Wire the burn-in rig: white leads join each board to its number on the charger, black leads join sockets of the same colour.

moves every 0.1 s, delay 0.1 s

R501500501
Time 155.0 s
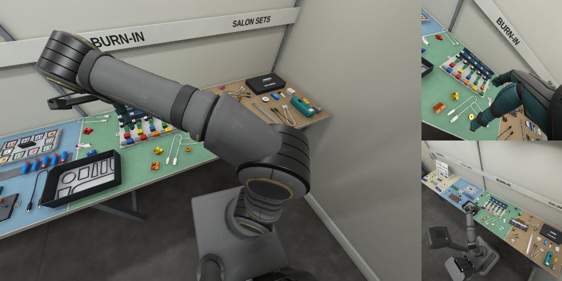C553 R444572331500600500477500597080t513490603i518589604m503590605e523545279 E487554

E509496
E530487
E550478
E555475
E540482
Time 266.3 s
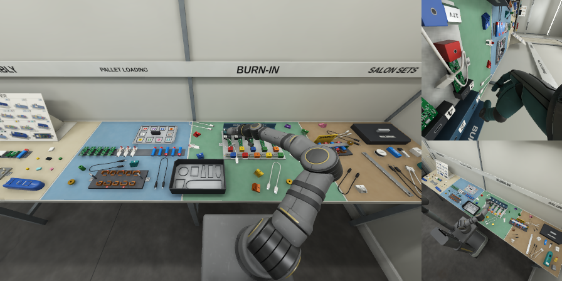C547 R531651410500568573400497502014t514521590i514558591m506536562e580585310 E500548

R500459488488499501500
R500467490490499501500
R500476493493499500500
R501486497496500500500
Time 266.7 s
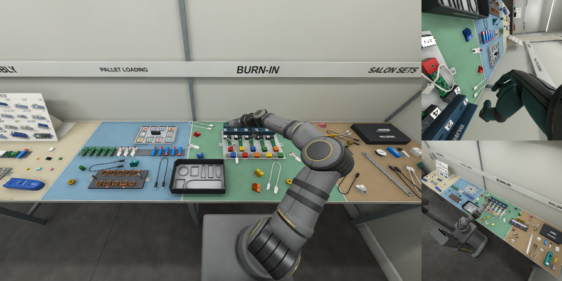C547 R531636405499578562400497502014t514521590i514558591m506536562e573572306 E500548

R501494499
hold
hold
hold
R500500500
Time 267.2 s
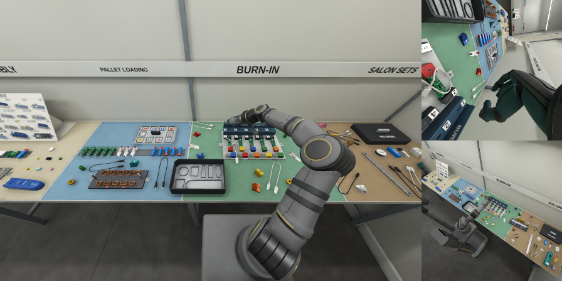C547 R531632404499581559400497502014t514521590i514558591m506536562e572570305 E500548

R500501499498501501500
R499503498495502502500
R498504497492504503500
R496506496489505504500
R496507494486507505500
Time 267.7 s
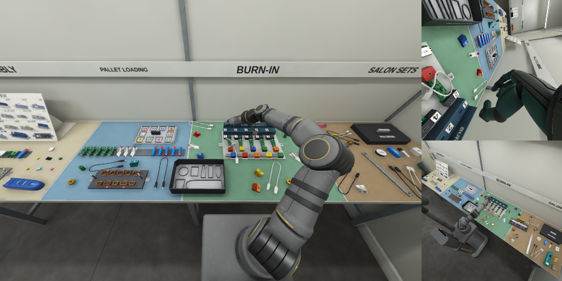C547 R531634403498583555400495505014t514521590i514558591m506536562e571570306 E500548

R495509492482509506500e494503507
R495510491479512506500e494504507
R494511489475514506500e493505509
R494512488473516506500e491504510
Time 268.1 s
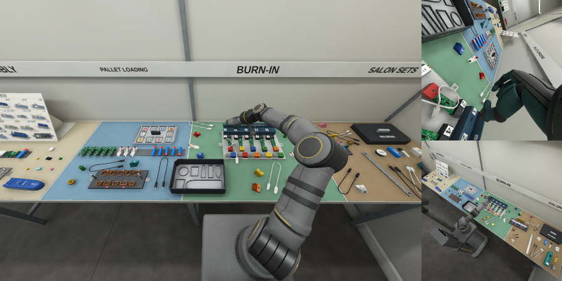C547 R529637400497593537402491517014t514521590i514558591m506536562e569571308 E500548

R494511487470519505500e489504511
R494511486468521504500e488505511
R494510485466524502500e486505511
R495510484465527500500e485505511
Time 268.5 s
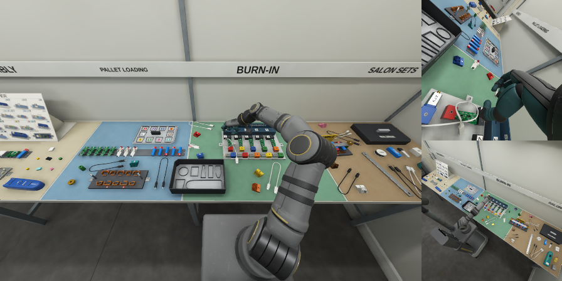C547 R527641395496600503409495541014t514521590i514558591m506536562e565573311 E500548

R495508485464530497500e484506511
R496507485463533495500e483506512
R496505487463536491500e481507512
R497504488464538488500e480507511
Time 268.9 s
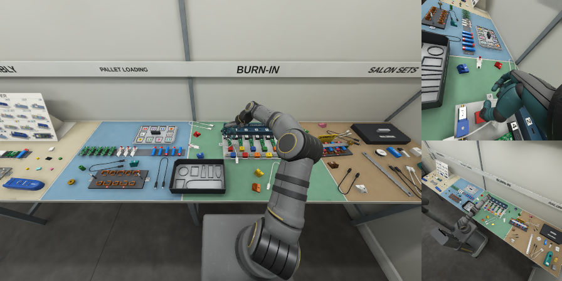C547 R525644388491592462429520567014t514521590i514558591m506536562e560575315 E500548

R497503489466540485500e479507510
R498502491469542481500e479506509
R498501493472544478500e478506508
R499499495475546475500e478506508
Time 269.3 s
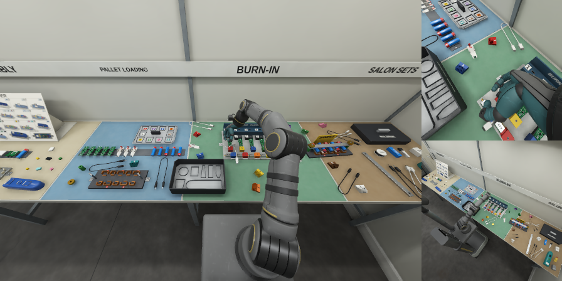C547 R523645383479572434472560575014t514521590i514558591m506536562e552577319 E500548

R499498497478547473500e477507507
R501496498482547471500
R502496499486546469500
R502494500490545468500
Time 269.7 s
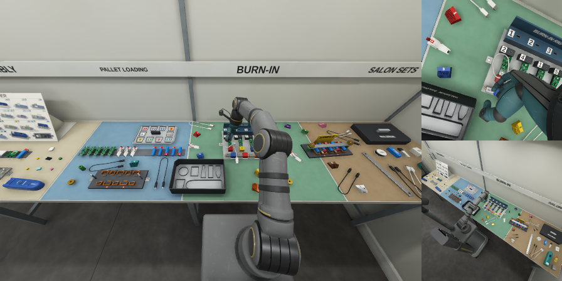C547 R522644381461562432533579552014t514521590i514558591m506536562e545579322 E500548

R503492501494544467500e479506503
R503490501498542467500e481505502
R504489500501540468500e482504501
R504488500503537469500e481505500
